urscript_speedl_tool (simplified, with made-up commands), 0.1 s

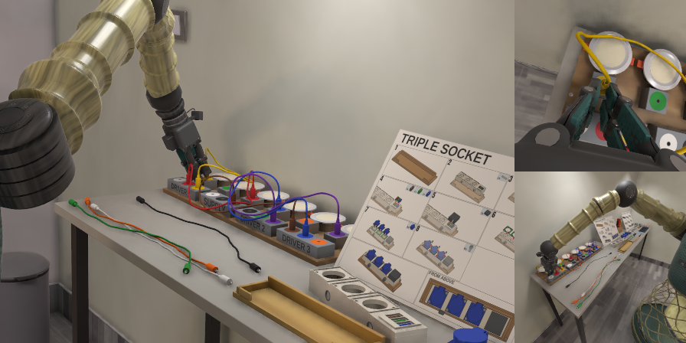R -130 521 2120, 37 89 25, 57 0 -82, 12. Camera 1422, 1 24 97, 100 -4 0

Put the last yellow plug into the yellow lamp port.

speedl(in_tool([-0.010, -0.004, 0.022, 0.00, 0.00, 0.00]), a=5)
rq_move(255)
